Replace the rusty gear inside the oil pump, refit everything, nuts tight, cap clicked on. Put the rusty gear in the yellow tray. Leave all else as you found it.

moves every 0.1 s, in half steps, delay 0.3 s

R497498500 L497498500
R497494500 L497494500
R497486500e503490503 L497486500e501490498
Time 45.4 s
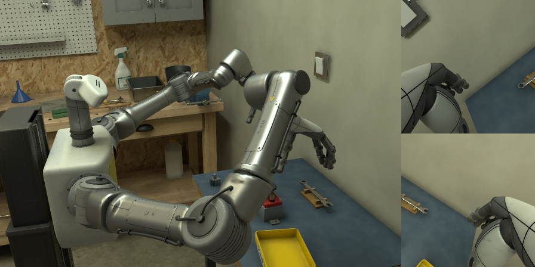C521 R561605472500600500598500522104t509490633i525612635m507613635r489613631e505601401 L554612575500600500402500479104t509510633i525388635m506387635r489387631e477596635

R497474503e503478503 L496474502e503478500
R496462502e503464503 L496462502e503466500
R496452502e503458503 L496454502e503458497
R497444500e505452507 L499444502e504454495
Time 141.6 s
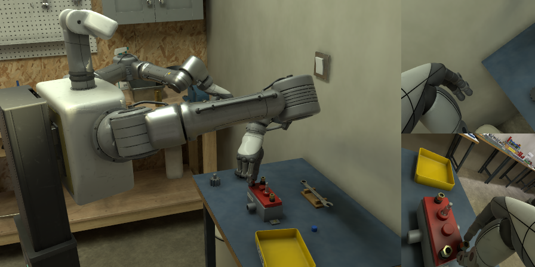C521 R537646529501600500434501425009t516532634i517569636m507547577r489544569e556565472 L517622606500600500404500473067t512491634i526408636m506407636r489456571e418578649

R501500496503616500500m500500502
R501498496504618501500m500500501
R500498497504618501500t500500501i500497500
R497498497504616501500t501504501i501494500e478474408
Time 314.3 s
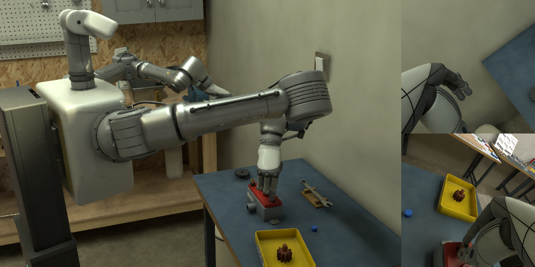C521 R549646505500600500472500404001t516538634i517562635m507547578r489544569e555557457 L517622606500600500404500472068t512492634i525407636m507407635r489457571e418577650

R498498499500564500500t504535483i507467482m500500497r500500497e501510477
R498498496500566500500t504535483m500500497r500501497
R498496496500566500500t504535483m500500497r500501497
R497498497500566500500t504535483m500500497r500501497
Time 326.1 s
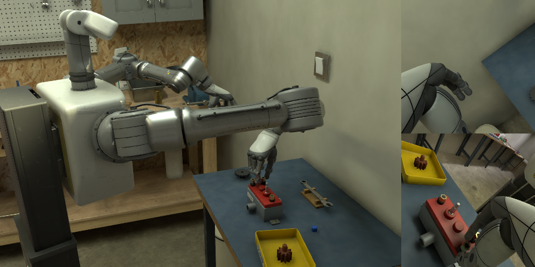C521 R546646531499600501444501417011t516532634i516571636m507548576r489543570e555568475 L517622606500600500404500472068t512492634i525407636m507407635r489457571e418577650

R498498499500382497500m500500502
R500496497500382497500e485444511
R500496497500384497500m500500501
R500496497498384499500m500500501
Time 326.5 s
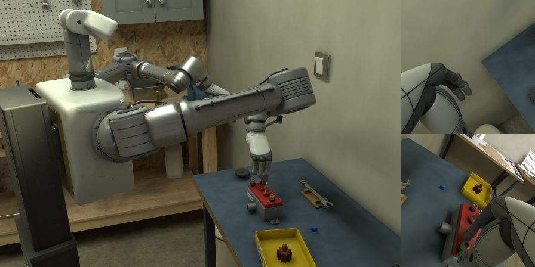C521 R546646532500600501524501403010t516532634i517570636m507548579r489543571e552557483 L517622606500600500404500472068t512492634i525407636m507407635r489457571e418577650

R500498497498384499500i500497500
R498498499501384498500t500504501i500494500
R498498499501396498500e501468438
R497496497500436500500t501504500i501494500
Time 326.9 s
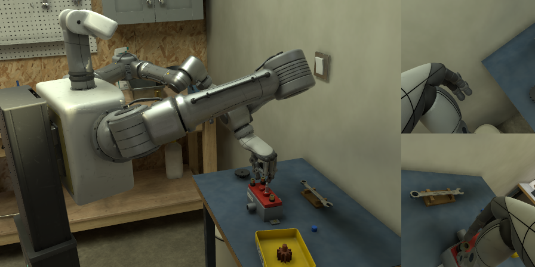C521 R546646531500600500588500453010t516532634i517569636m507547580r489543571e551548479 L517622606500600500404500472068t512492634i525407636m507407635r489457571e418577650

R497498497500476500500t501506500i501494500
Rt501506500i500499500
Rt500502499i500496498
R498498499502512501500t501508497i502489496m500500498r500500499
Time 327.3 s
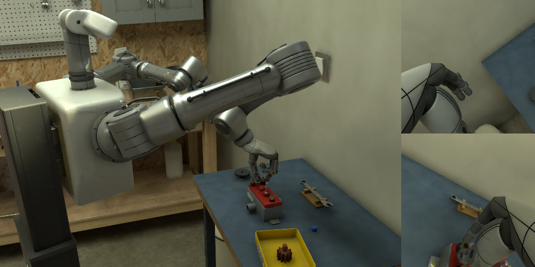C521 R546646531500600500600500501003t516537635i517563636m507547580r489543571e551543470 L517621605500600500404500472068t512492634i525407636m507407635r489457571e418577650

R500500497502552501500t501514495i503483494m500500496r500500497
R498498499500592500500t501517494i503481493
R497498500500612500500t502518493m500500497r500500497
R497498500500618500500t502518494m500500497r500500497e499540557
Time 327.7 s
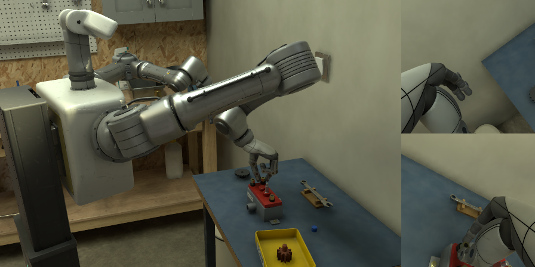C521 R546646531500600500600500495001t516537634i517562636m507547579r489543571e551544470 L517622606500600500404500472068t512492634i525407636m507407635r489457571e418577650

R498498499500618500500t501517494m500500497r500500497
R498498499500618500500t501517494m500500497r500501497
R498498499500616500500t501517494m500500497r500501497
R500498500500616500500t501517494m500500497r500501497
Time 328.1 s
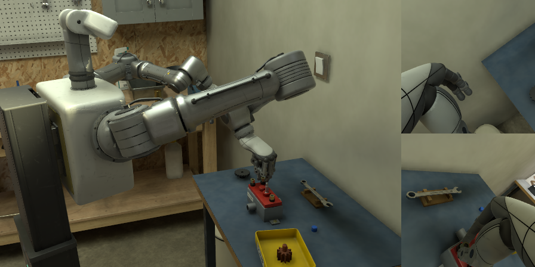C521 R546646531500600500566500425000t516538634i517562636m507548575r489543566e551551481 L517622606500600500404500472068t512492634i525407636m507407635r489457571e418577650

R500498500500618500500t501517494m500500497r500501497
R500498497502618501500t501517494m500500497e513534466
R500498497502618501500t501516494m500501497r500501499
R501498498503618500500t501517494r500502499
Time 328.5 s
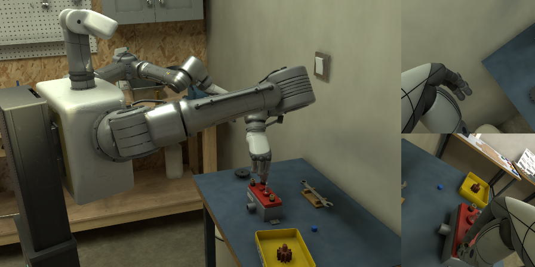C521 R546646531501600500489500401000t517538634i517562636m507548571r489545562e553560483 L517622606500600500404500472068t512492634i525407636m507407635r489457571e418577650

R501498498503618500500t501517494
R500498497503618500500t501516494i503481493
R500498497502618501500t501516494
R501498498502618501500t501517494e500502398
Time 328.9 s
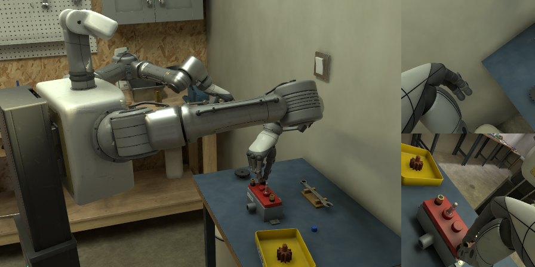C521 R546646532501600500413501450001t517538634i517562636m507549568r489547560e556567470 L517622606500600500404500472068t512492634i525407636m507407635r489457571e418577650

R503496497503618500500t501517494i503482493
R501498496503618500500t501517494
R501498496503618500500t501517494
R501496496504608501500t500512496i502487495
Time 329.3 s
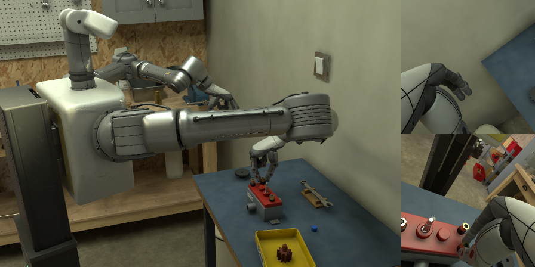C521 R546646532501600499402501521001t516538634i517562636m507549568r489547560e557568455 L517621606500600500404500472068t512492634i525407636m507407635r489457571e418577650

R500496497504568501500t500503499i501496499
R500496497503514500500t500499500i500501500
R500498497501452498500e510518532
R498500499501408498500t500499500
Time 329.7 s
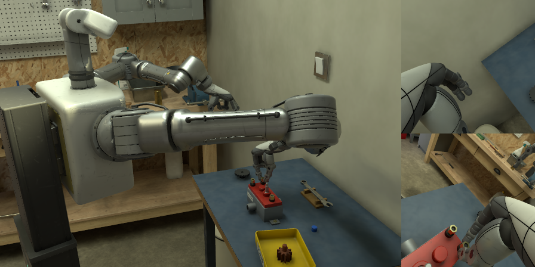C521 R546646532500600500447500585002t516538634i517563636m507549568r489547560e553562434 L517622605500600500404500472068t512492634i525407636m507407635r489457571e418576650

R497500500500388500500t500498500i500499499
R497498500498384499500t500496500i500501499
R498498499498384499500t499494500i499505499m500500502r500498504
R498498499498384499500t499496500i499505499m500498507r500499505e504502616
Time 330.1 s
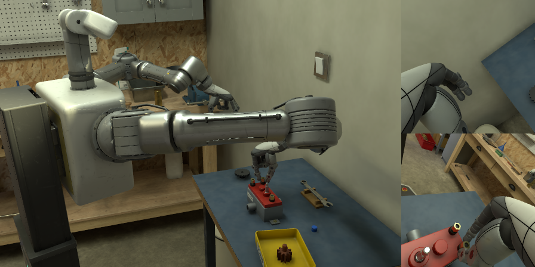C521 R546646531500600501417500556004t516537634i517565636m507549568r489547560e555565439 L517622605500600500404500472068t512492634i525407636m507407635r489457571e418577650

R497498500497382497500i500503500m500499505r500499506
R497498500497382497500t500501500m499499507r500499506
R497498500497384497500m499500506
R498498499497384497500m500500506r500498504
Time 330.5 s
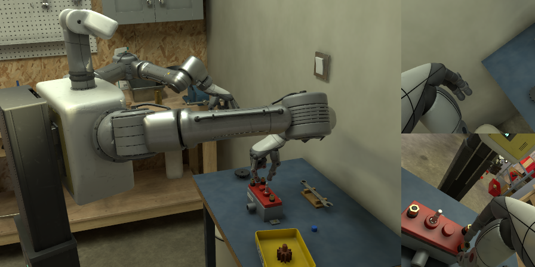C521 R546646531500600502406500466011t515531634i516569635m507547573r489546565e557568465 L517622606500600500404500472068t512492634i525407636m507407635r489457571e418577650

R500498497498382496500m500500502r500499502e483466567
R498498499498382496500m500500502
R498496499498384496500
R498498499498384496500
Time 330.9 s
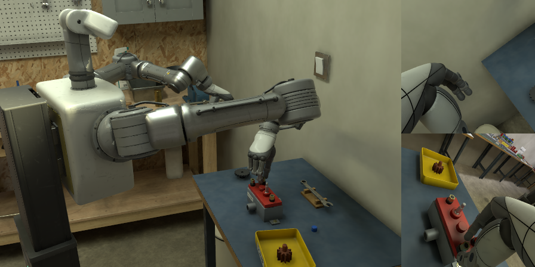C521 R546646531499600501462501407010t516532634i517570636m507547579r489543571e554564479 L517622606500600500404500472068t512492634i525407636m507407635r489457571e418577650

R500498497500382497500
R500498497500382497500
R500498497500384497500e495456478
R498498499501384498500t500501500i500498500
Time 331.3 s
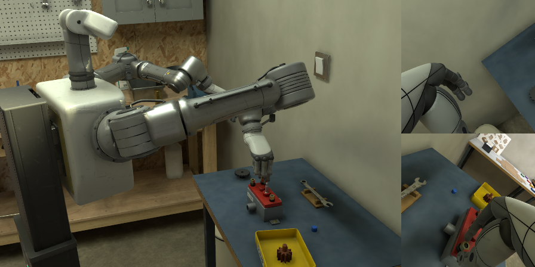C521 R546646532500600500534500406010t516532634i517570636m507547580r489544571e552558483 L517622606500600500404500472068t512492634i525407636m507407635r489457571e418577650

R498498499500384500500t501504500i500495500
R497496497500394500500i500495500
R498496496501434498500t500504500i500494500
Rt500503500i500494500
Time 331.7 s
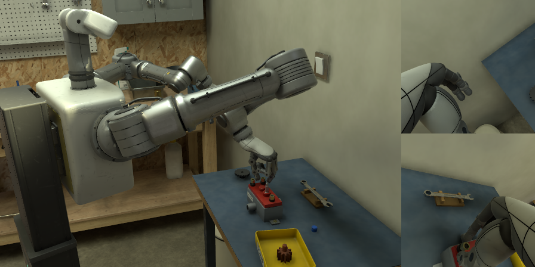C521 R546646532500600500596500472008t516534634i517568636m507547580r489544571e552547475 L517622606500600500404500472068t512492634i525407636m507407635r489457571e418577650

Rt501503500i501494500
Ri501495498
R497500500500500500500t501509497i502490496m500500497r500500498
Rt502516494i503484493r500500497
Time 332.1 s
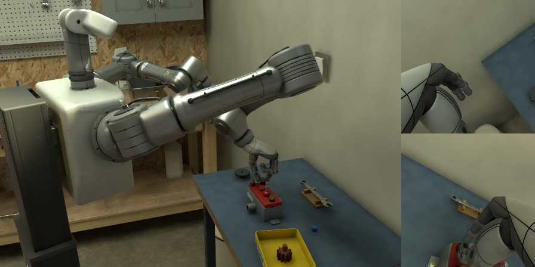C521 R546646531501600500600499501002t516536634i517563636m507547580r489544571e552545469 L517622605500600500404500472068t512492634i525407636m507407635r489457571e418577650

R498498499500530500500t502516494i503483493m500500496r500500497e498506527
R498498499502574501500t501516495m500500497r500500497
R499498502500606500500t501516495m500500497r500500497
R499498502500616500500t501517494i502484494m500500497r500500497e499540562
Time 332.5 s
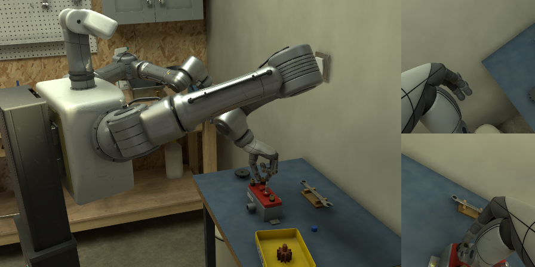C521 R546646531500600500600500494000t516538634i518561635m507547577r489544568e552545470 L517622605500600500404500472068t512492634i525407636m507407635r489457571e418577650

R498498499500618500500t502517494m500500497r500501497
R498498499500618500500t502517494m500500497r500501497
R498498499500618500500t502516495m500500497r500501497
R500498500500616500500t502516495m500500497
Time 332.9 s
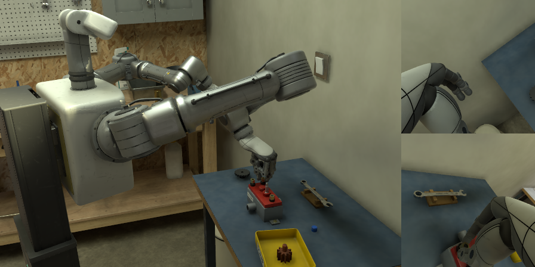C521 R546646531500600500574500433000t516538634i517562635m507547574r489544565e551550480 L517622606500600500404500472068t512492634i525407636m507407635r489457571e418577650

R500498500502616501500t502516495m500500497r500501498e510542488
R500498497502618501500t502516495m500501497
R500498497502618501500t501515494r500502499
R501498498502618501500t502516494
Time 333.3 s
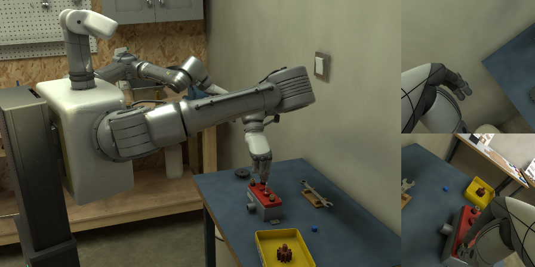C521 R546646531501600500489500401000t517538634i517562636m507548570r489545561e553562482 L517622606500600500404500472068t512492634i525407636m507407635r489457571e418577650

R501498498503618500500t502516494e513522432
R500498497503618500500t501516495
R500498497503618500500t501515495
R500498497502618501500t501516495
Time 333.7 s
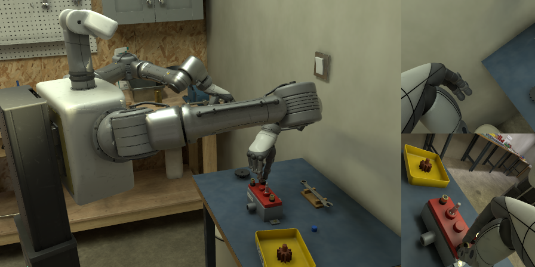C521 R546646532501600500419500442001t517538634i517562636m507549568r489547560e556568471 L517622606500600500404500472068t512492634i525407636m507407635r489457571e418577650

R501498496503618500500t502516495
R501498496503618500500t502516495e489486396
R500498497503618500500t502516494
R500498497504618501500t502515495
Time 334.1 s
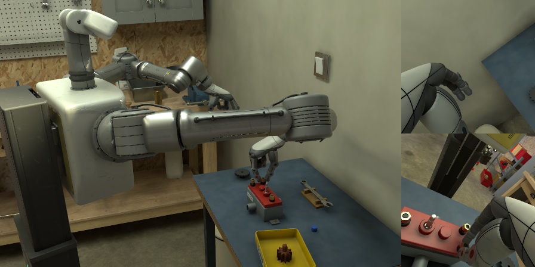C521 R546646532501600499401501511001t516538634i517562635m507549568r489547560e557569457 L517622606500600500404500472068t512492634i525407636m507407635r489457571e418577650

R500496497504588501500t500507498i501492498
R500496497503542500500t500500501i500501500
R500498497501482498500t500499500
R498500499501428498500
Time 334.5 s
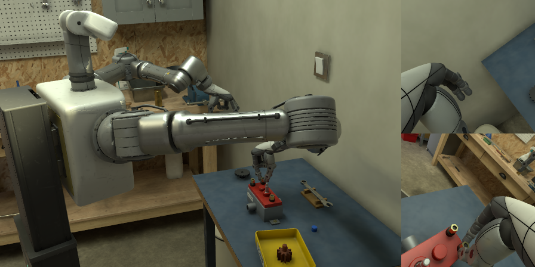C521 R546646532500600499444501583001t517538634i517563636m507549568r489547560e553563434 L517621605500600500404500472068t512492634i525407636m507407635r489457571e418577650

R498500499500394500500t500499499i500499499
R498498499500384500500t500498500i500500499
R497498500500382500500t499495500i499504499m500500501r500499501e515516612
R497498500498382499500i499504499m500499505r500498505
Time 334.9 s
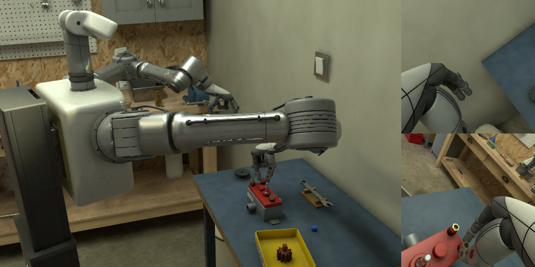C521 R546646531501600500423500564004t516537634i517565636m507549568r489547560e554565437 L517622605500600500404500472068t512492634i525407636m507407635r489457571e418577650

R497496500497384497500m500499504r500497507
R497498500497384497500i500501500m500499507r500497507
R497498500497382497500i500502501m500500505r500499506
R498498499497382497500m500501504e486476588
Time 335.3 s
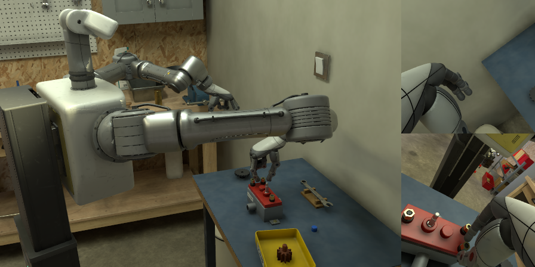C521 R546646531500600502401500486009t516533634i517568635m507548571r489545563e557569456 L517622606500600500404500472068t512492634i525407636m507407635r489457571e418576650

R498498499497382497500i500499500m500500502
R498498499497382497500m500500502r500500501
R498498499498384496500m499500502
R500496497500384497500m499500502
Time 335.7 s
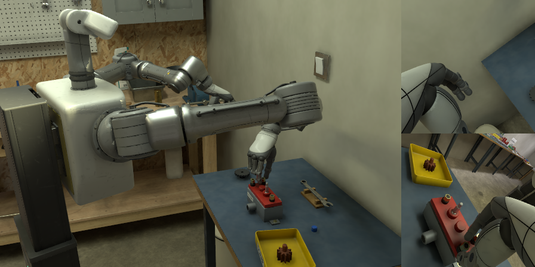C521 R546646531499600501453501412011t516532634i517570635m507547577r489544571e555565478 L517622606500600500404500472068t512492634i525407636m507407635r489457571e418577650

R501496498500382497500m500500502e488456514
R501498498500382497500
R498498499500382497500m500500501
R498498499500384497500t500499500i500501500
